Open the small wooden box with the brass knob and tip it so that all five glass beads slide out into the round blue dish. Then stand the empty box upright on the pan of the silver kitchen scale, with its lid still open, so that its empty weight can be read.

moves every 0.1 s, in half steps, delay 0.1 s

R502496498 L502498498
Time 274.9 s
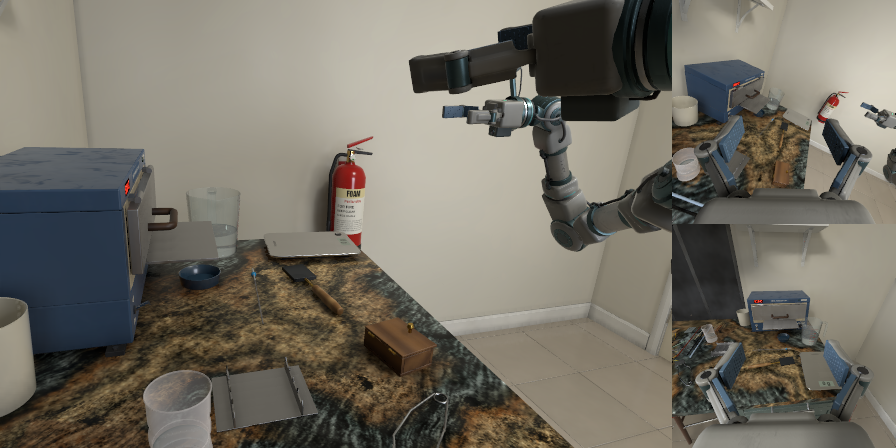C517 R560513478403508478478496597096e653576504 L525498346445507583578470555096e555570278

B500495505
B499484519
B499469537
B499456551
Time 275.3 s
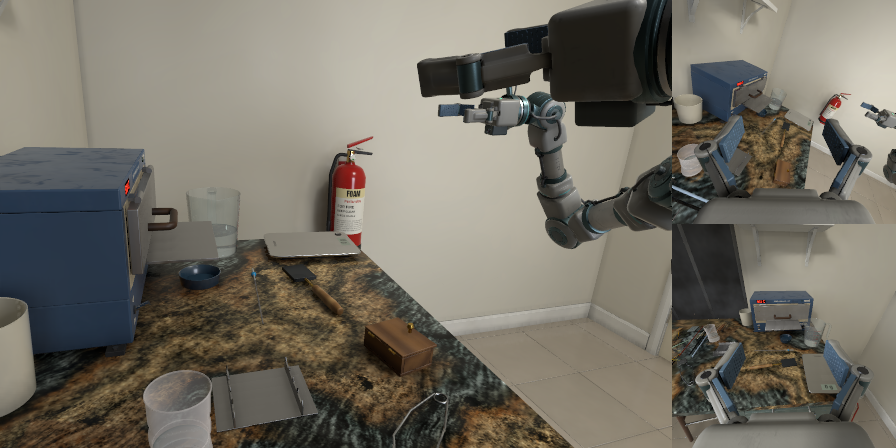C517 R556512476404508474474495596096e650576507 L526499342441507581576469558096e558570278

B499448560
B499447562
B499453555
B499464544
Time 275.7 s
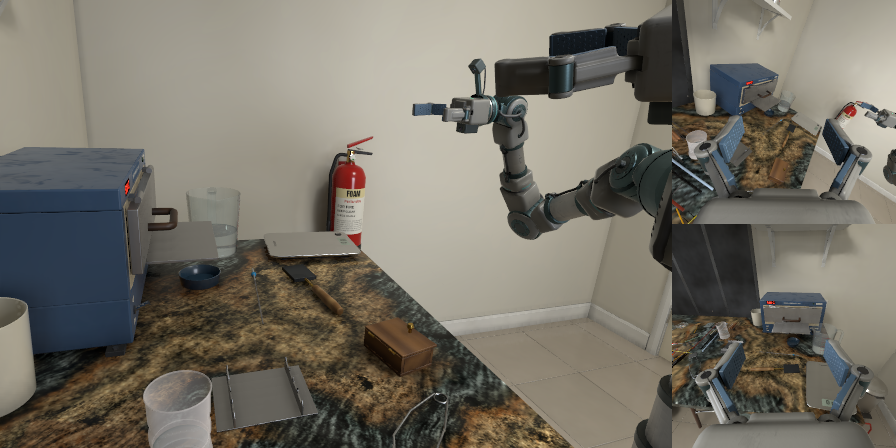C517 R546513484410507457457497590096e633577526 L540498347428508569565471570096e579569286

B499479528
B500493512
R504490470 B501494504
B502485506
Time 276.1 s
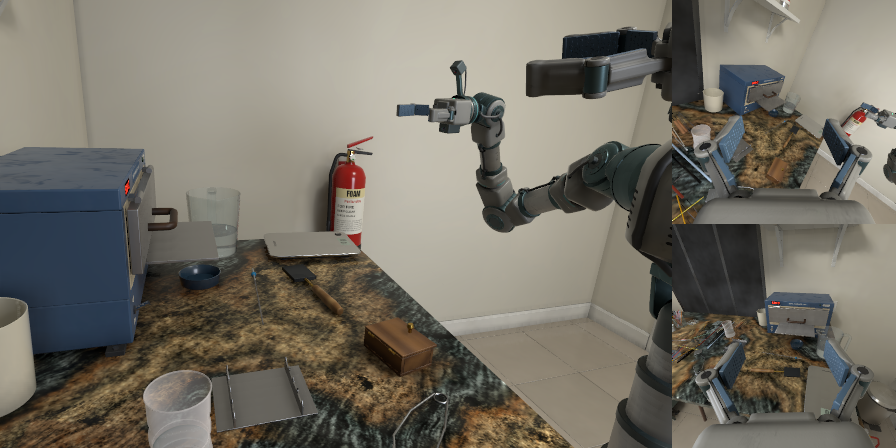C517 R540514485413507451450496587096e621575536 L544498348423508564559471575096e593571290

B503471511
B504459515
B504449519
B505442523
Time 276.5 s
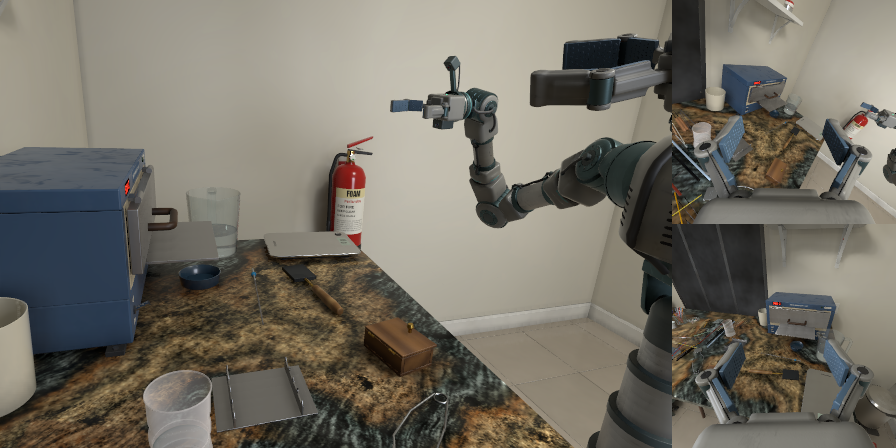C517 R536512488415508448447495585096e616576544 L545499352421507561556469577096e594570299

B506439525
B506437526
B507437527
B507438527
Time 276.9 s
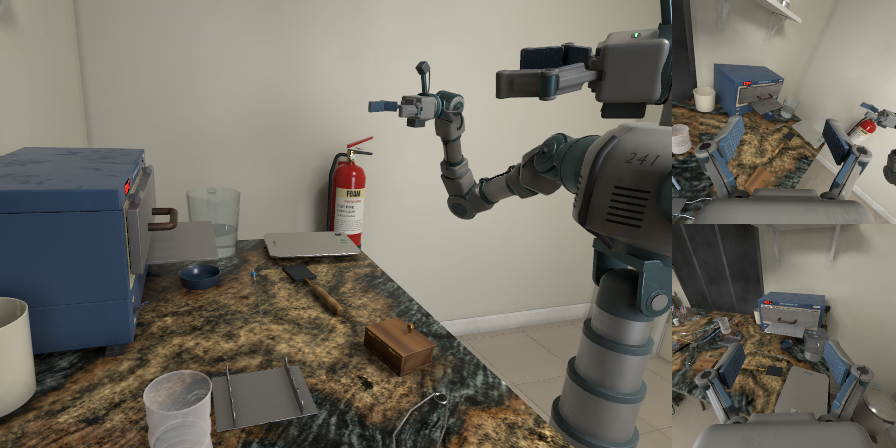C517 R526513511419508441441497581096e603577568 L545498376417508555550470581096e598569322

B507440526
B506443524
B505447521
B504455518
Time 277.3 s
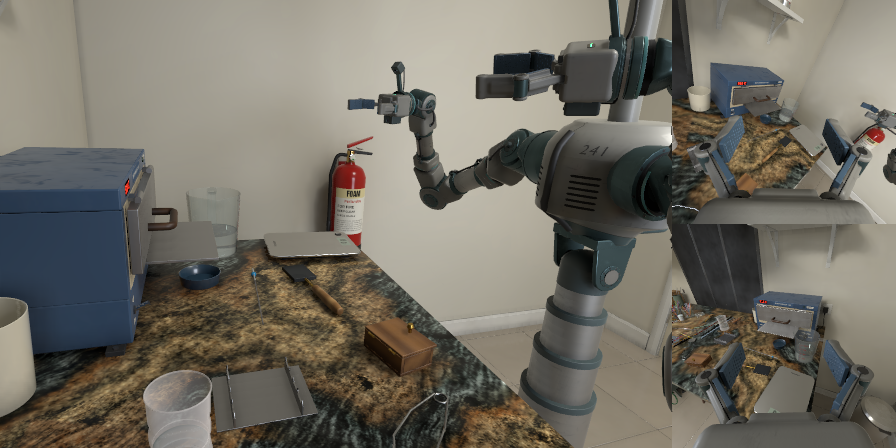C517 R514513526424508435435496576096e586576590 L545498393412508548544470585096e603570344

B503465515
B503475511
B502485506
hold
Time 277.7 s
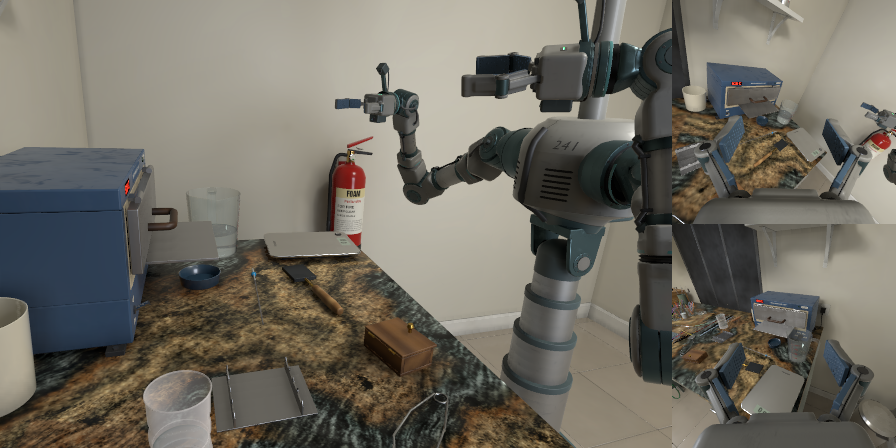C517 R508513536427507432432496573096e575575604 L543498404411508544540471587096e604571358

hold
hold
hold
hold
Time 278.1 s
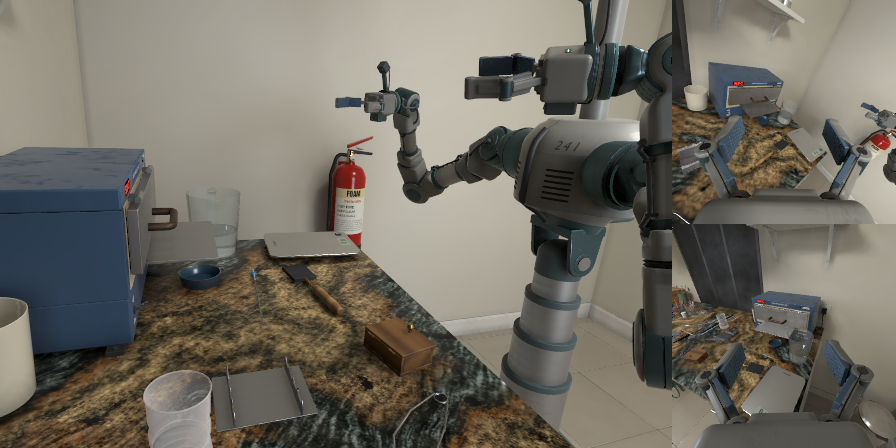C517 R509513533427508432432495573096e574575604 L544498401410507544540470586096e604571359

hold
hold
hold
hold
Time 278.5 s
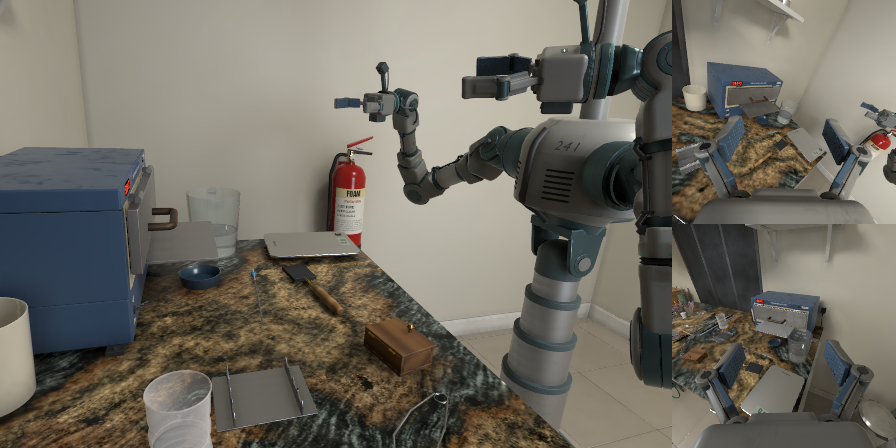C517 R508513535427508432432496573096e575576604 L543498403411508544540470587096e603570359

hold
R502500498 L502502498e507502495
R502512498e500514500 L502514498e525506481
R502530498e500530502 L502530498e539516471
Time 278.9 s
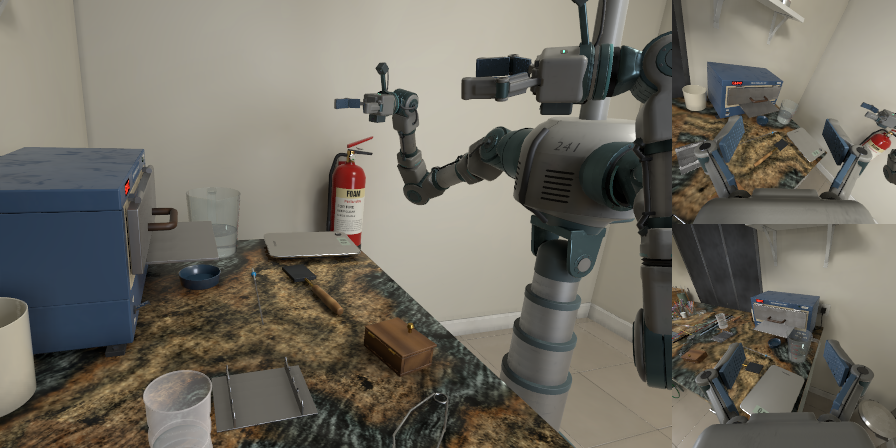C517 R508514535427508432432496573096e575576604 L543499403411507544540470587096e604570359

R500544498e500542502 L500544498e541528470
R500548498500500498500e500550500 L500550498e536534473
R502548500e498550498 L502548498e534532477
R504540501e498544500 L504538501e528526478
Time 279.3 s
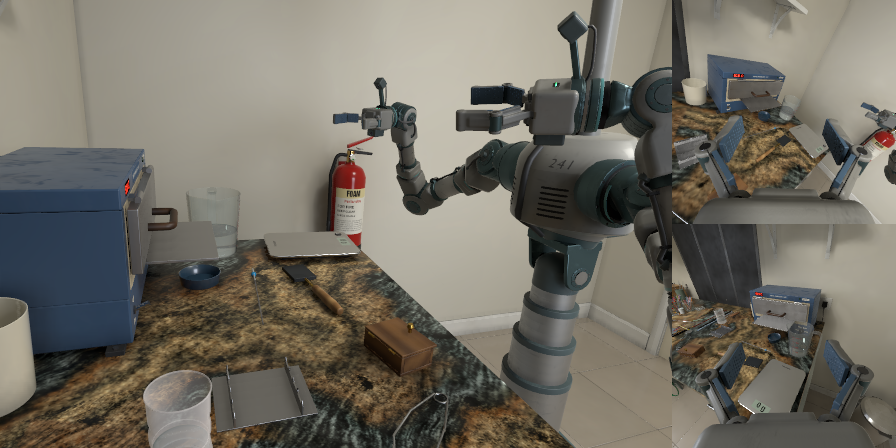C517 R507524535427508432432497573096e575585604 L543510403411508544540470587096e613576353

R504524501500500502500e493532505 L506524501e519514479
R506506501e491514505 L508508501e517498482
L506498499e514494490
hold
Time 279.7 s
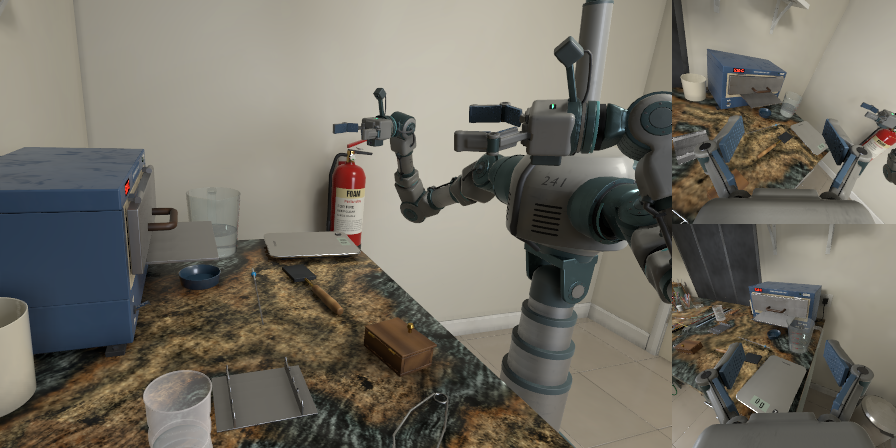C517 R508529535427508432432496573096e574592605 L543514403410508544540470587096e618579348

L504498501
hold
hold
L498500500
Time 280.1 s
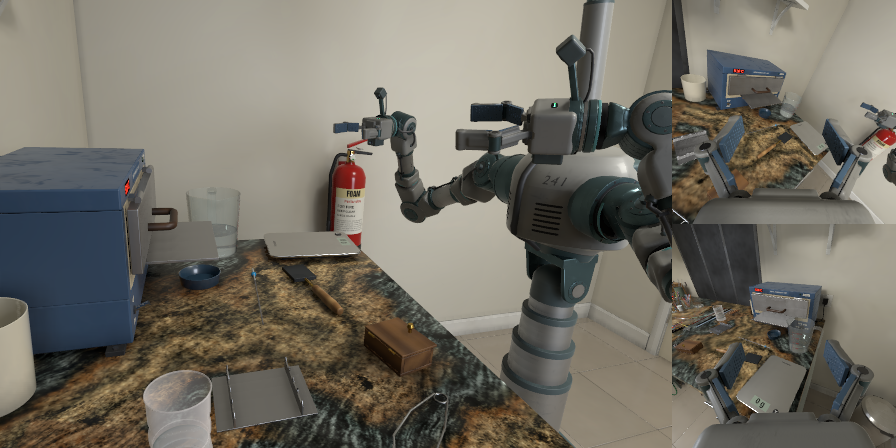C517 R508529535427508432432496573096e574592605 L544514403411507544540470587096e619578348

L486504498502500498500
L468510497505498495500
L448518498507496491500e468510513
L429528502510496487500
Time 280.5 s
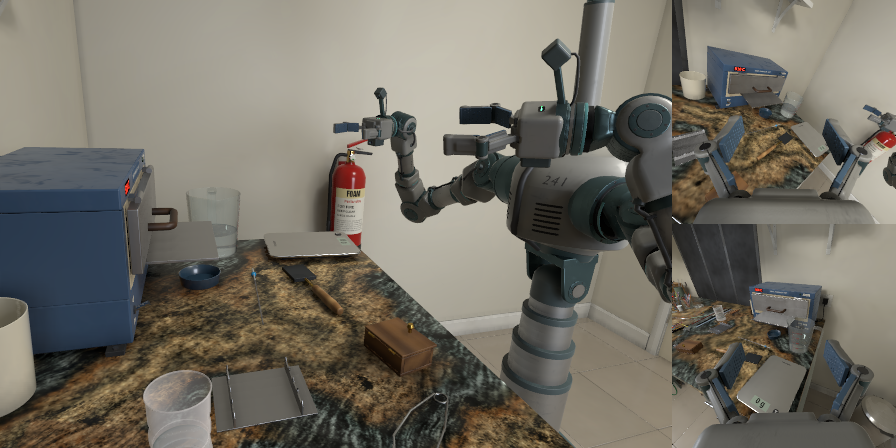C517 R508529535427508432432496573096e574592605 L538516402410509544538467586096e617579348

L414542509510496485500
L400554519509494483500
R502496500 L390568532505492481500e436510533
L384580545501492480500e434504537
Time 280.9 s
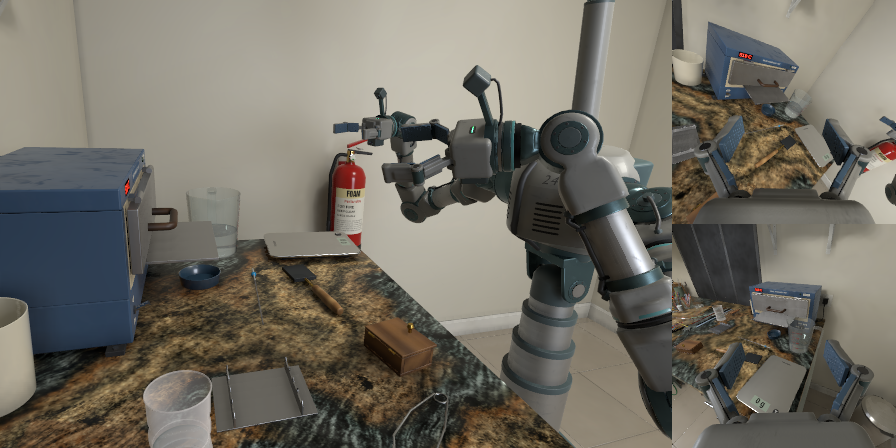C517 R508529535427508432432496573096e574592605 L517527405411517541531456585096e606581353

L386590558495492479500e431502544
L390600571489492478500e428498550
L399606580483492481500e430494552
L411608584476492484500e433490553
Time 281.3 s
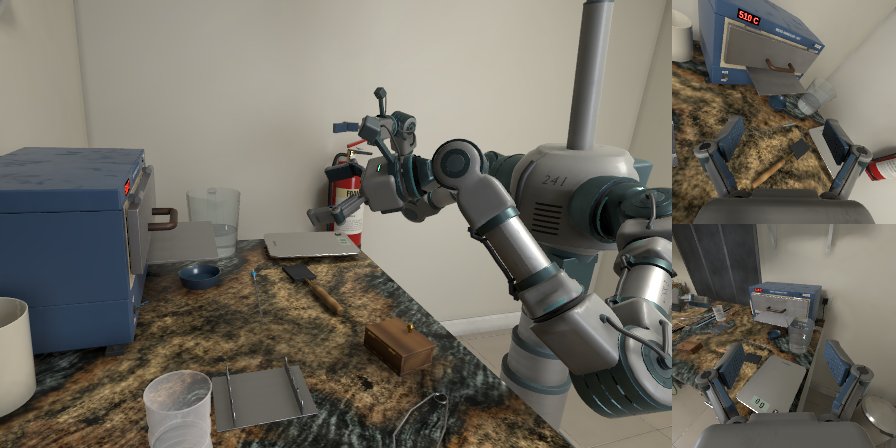C517 R508529535427508432432496573096e574592605 L492548419413534535519457588096e591581362

L423604582472492488500e437486555
L438596576471494492500e443486554
L452584566468494495500e452484549
L461572555468496499500e459482544
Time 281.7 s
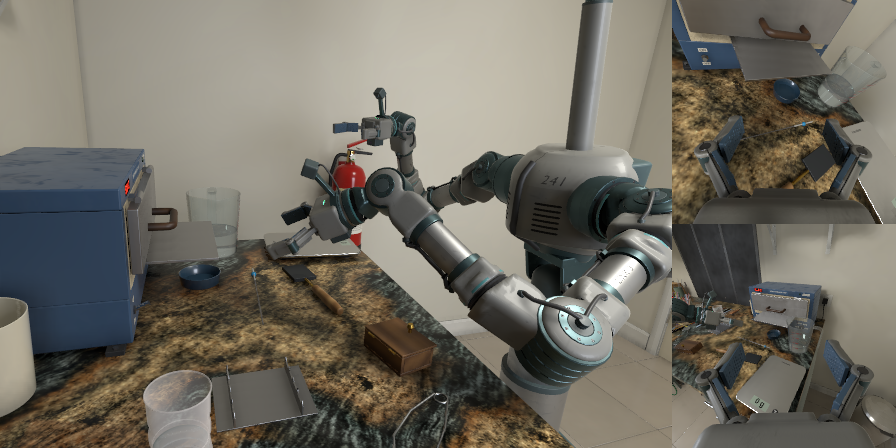C517 R508529535427508432432496573096e574592605 L477568434415546524512472595096e578578374

L471556544471498502500e466484539
L479544533475498502500e473488534
L485530522481498503500e480490527
L492518513488500502500e487492518
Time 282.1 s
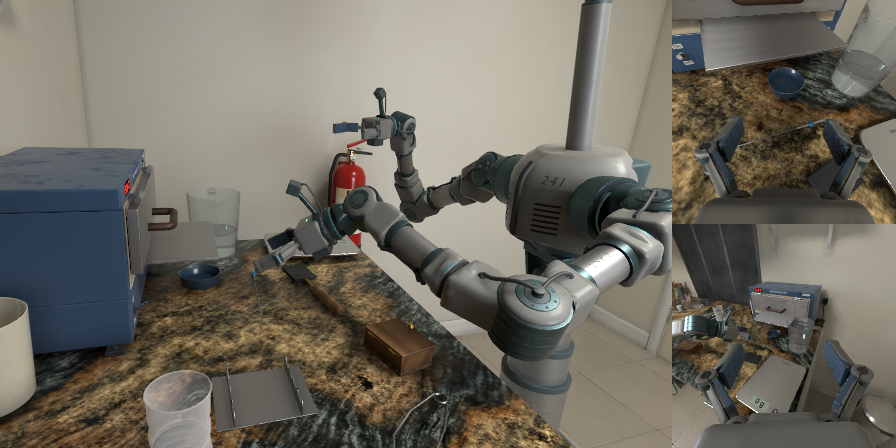C517 R508529535427508432432496573096e574592605 L468583445414550510509496599096e570575382

L499506506
L502500500
L502498498500500500500
hold
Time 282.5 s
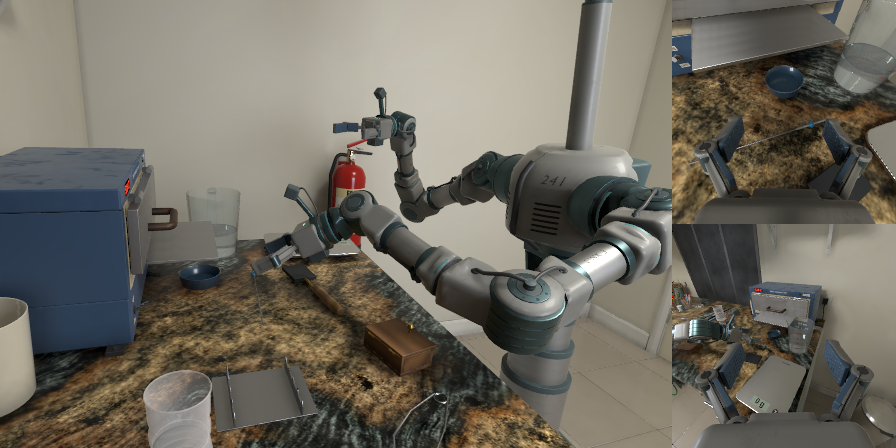C517 R508529535427508432432496573096e574592605 L467585447414550508510500600096e568574384

hold
hold
L504496499
L506494499
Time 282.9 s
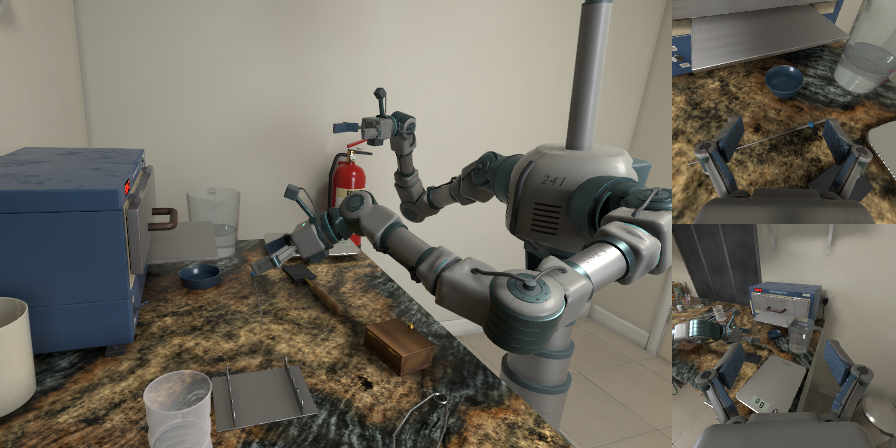C517 R508529535427508432432496573096e574592605 L467585447414550508510500600096e568574385

hold
L502494498
hold
hold
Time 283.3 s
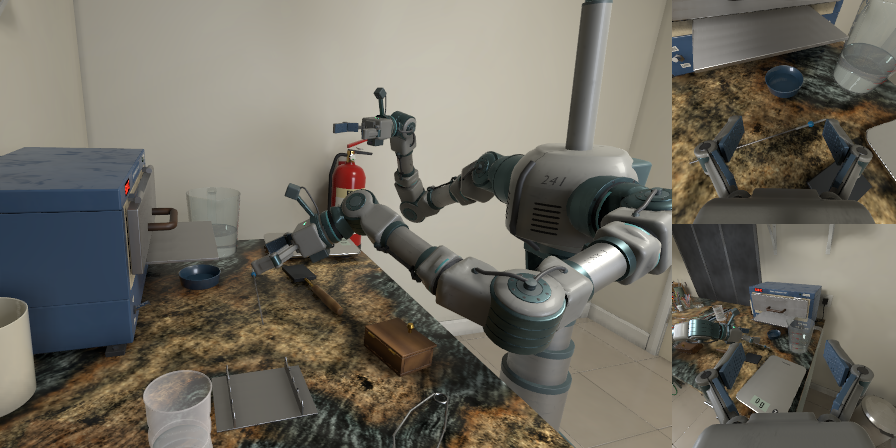C517 R508529535427508432432496573096e574592605 L468585447414550508510500600096e568574384

L492502499
L478506501
L461512502
L451516505
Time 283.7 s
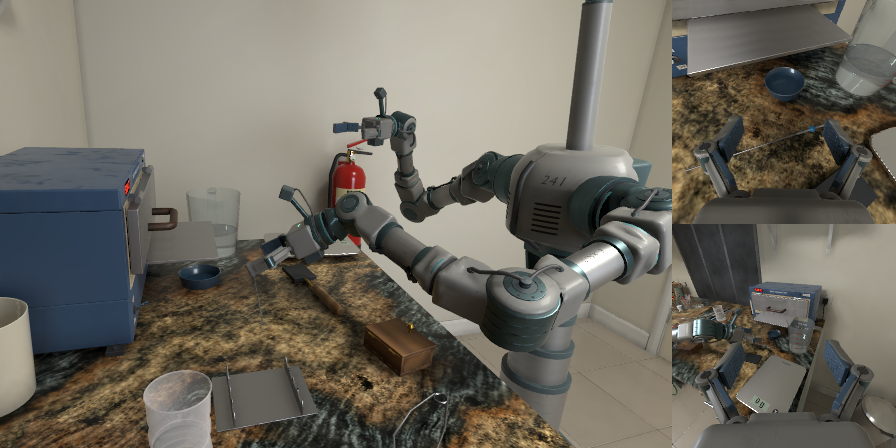C517 R508529535427508432432496573096e574592605 L464586447414550508510500600096e567574386

L447518506
L443516506
L441516503
L441514503
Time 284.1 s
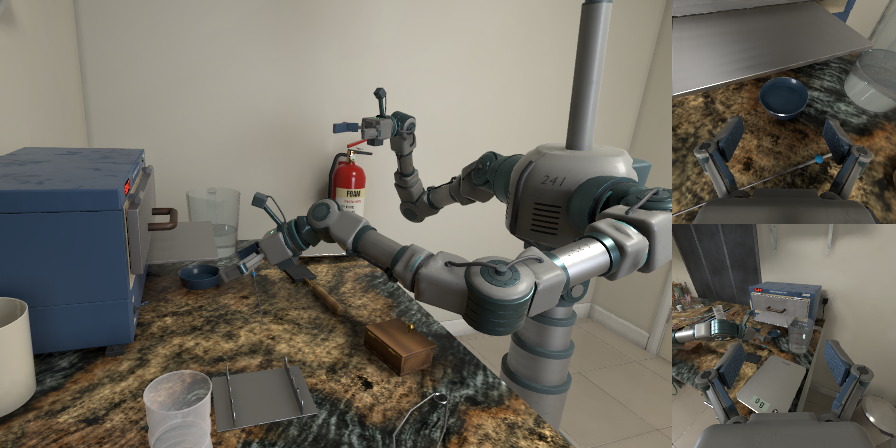C517 R508529535427508432432496573096e574592605 L451591448414550508510500600096e563573395

L445512504
L453508505
L467504503
L480498501
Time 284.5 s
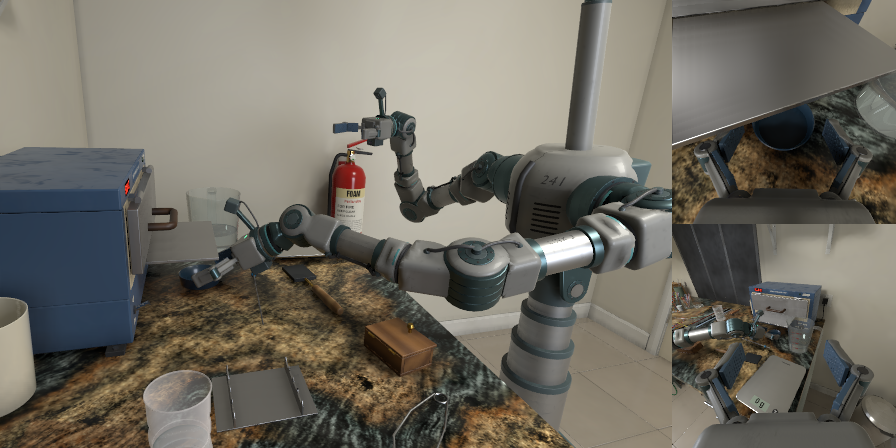C517 R508529535427508432432496573096e574592605 L439594450414550508510500600096e558570408

hold
L502496498
hold
hold
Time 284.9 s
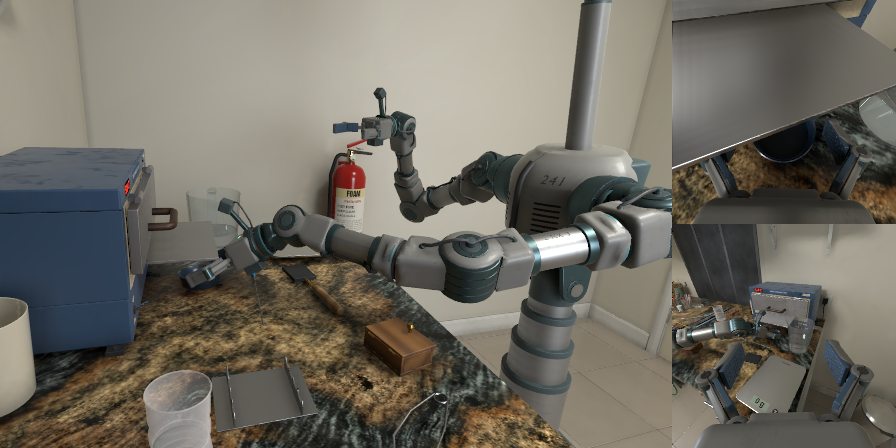C517 R508529535427508432432496573096e574592605 L436594450414550508510500600096e557569412

L502496498500500500478
hold
hold
hold
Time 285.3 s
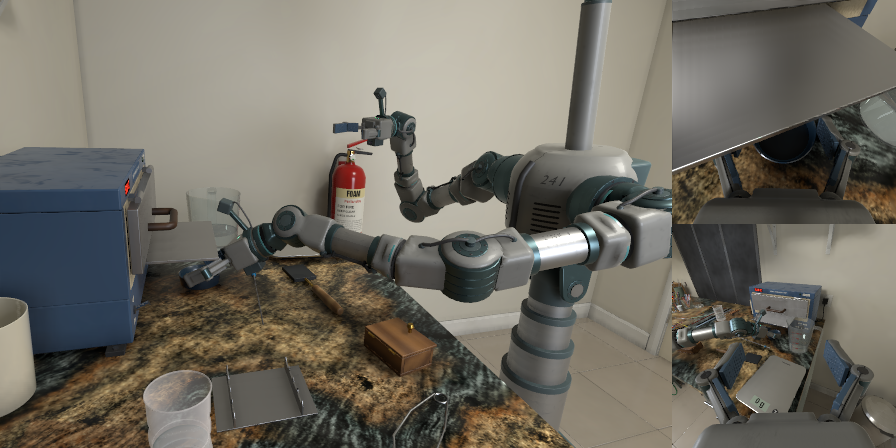C517 R508529535427508432432496573096e574592605 L436594450414550508510500600078e557569412

L506496499
L514492498
L527486494
L544484488500502500500
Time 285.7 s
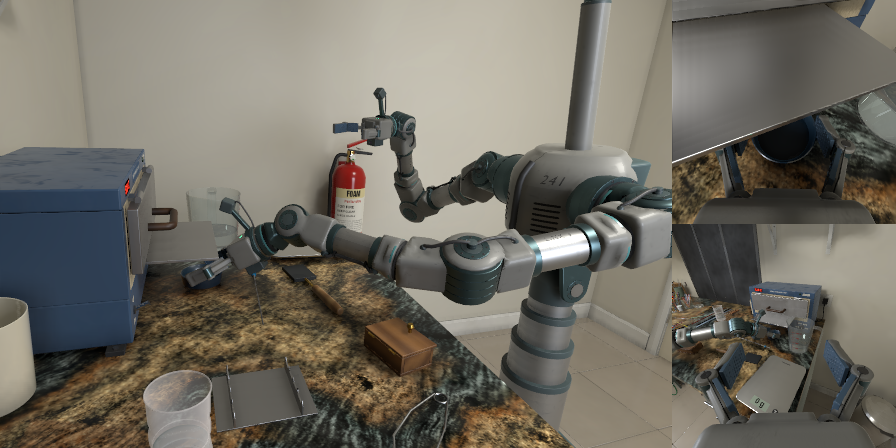C517 R508529535427508432432496573096e574592605 L438594450414550508510500600078e557569410

L557484486500504500500
L566484479500504500500
L570482476500506500500e529506429
L569484472500510500500
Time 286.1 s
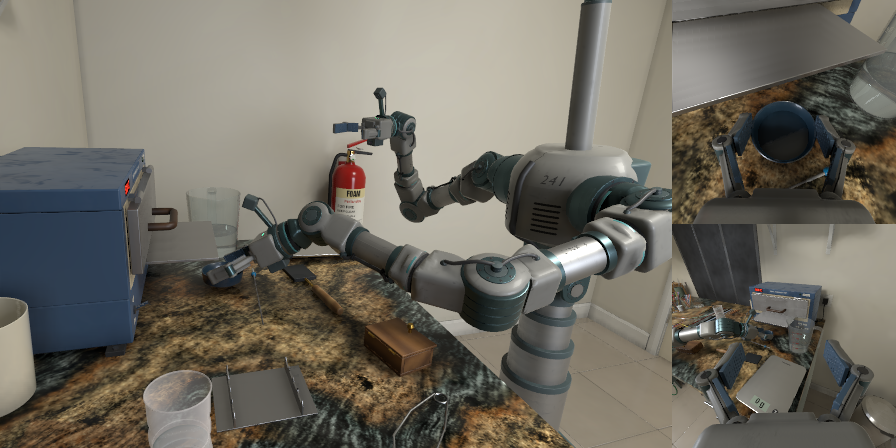C517 R508529535427508432432496573096e574592605 L450591446414550510512500599078e562573397

L567484470500510498500
L566486465500512498500
L564486461500514500500
L563488459500514500500
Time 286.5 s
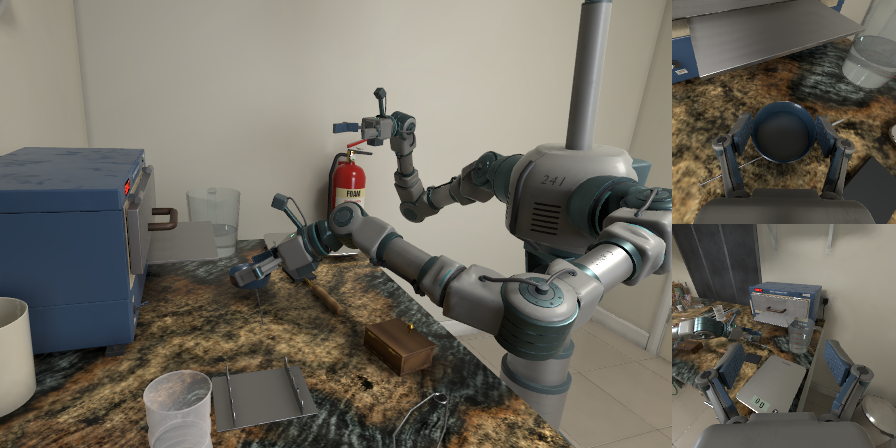C517 R508529535427508432432496573096e574592605 L465588439415550517520501598078e571574381

L561488457500516500500
L558492452500518500500
L554498449502518500500e555484442
L550508449502518498500e557486446
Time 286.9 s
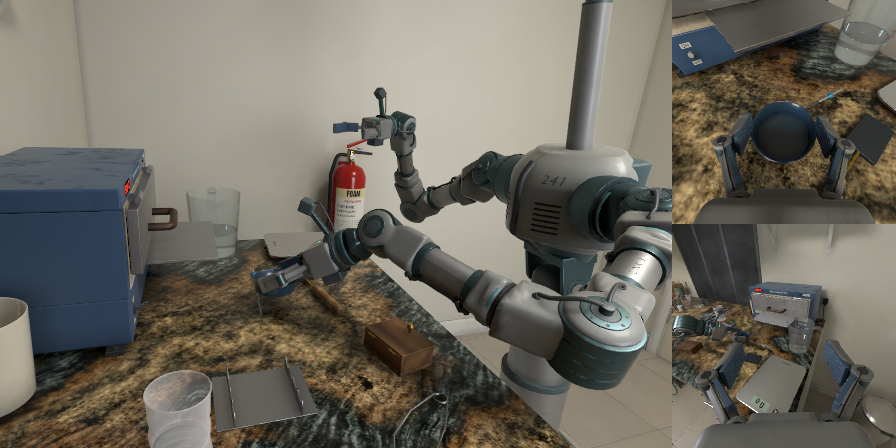C517 R508529535427508432432496573096e574592605 L478587430417550527531501595078e582573366

L543518454500518498500e549490459
L529528466500514500500
L517530482500508500500
L507524491
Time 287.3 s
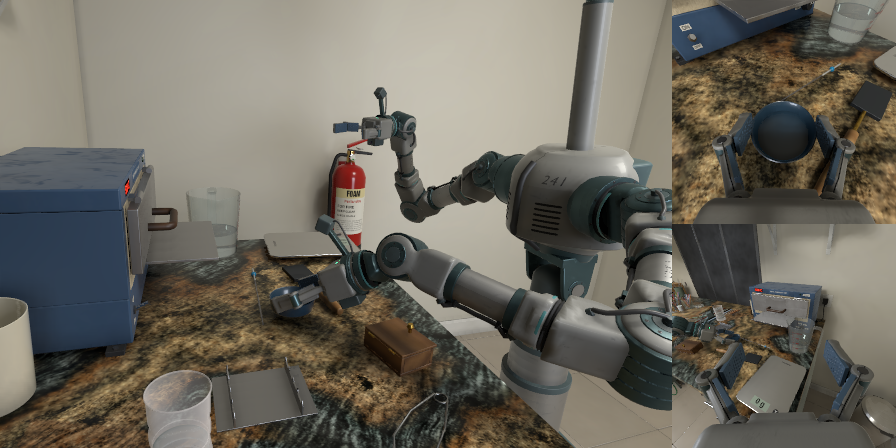C517 R508529535427508432432496573096e574592605 L485592421421550536542500591078e594571357

L503510496
L502502498
hold
hold
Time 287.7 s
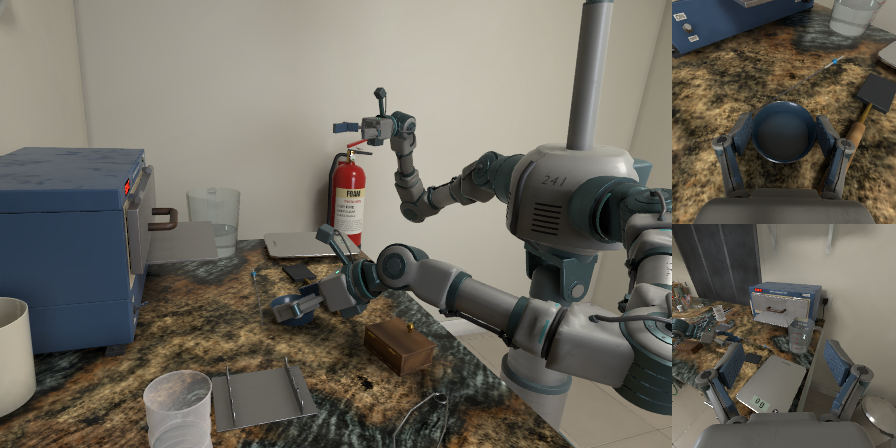C517 R508529535427508432432496573096e574592605 L486594421422550537542500591078e595572356

L502502500500500500518
hold
hold
hold
